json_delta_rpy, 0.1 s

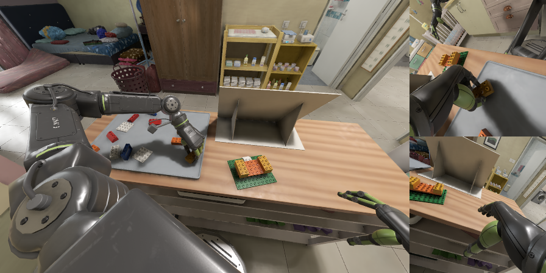R 391 -241 72, 15 39 -91, 91 31 29, 96, tips 15 -12 123, 21 106 124, 4 106 125, -13 107 122, -28 104 102. L 345 276 30, 2 0 -100, 10 100 0, 15, tips 15 -26 124, 16 -68 125, 7 -43 73, -10 -41 65, -22 -39 59. Base. Head 33 47. Camera 87 44 509, 57 38 -73, 55 -84 0

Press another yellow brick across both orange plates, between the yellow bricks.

{"left": {"position": {"x": -0.1, "y": -0.6, "z": 3.9}, "grip": 0.00, "thumb": {"thumb_x": 0.5, "thumb_y": -3.9, "thumb_z": -2.2}, "index": {"index_x": 0.6, "index_y": 3.2, "index_z": -1.9}}}
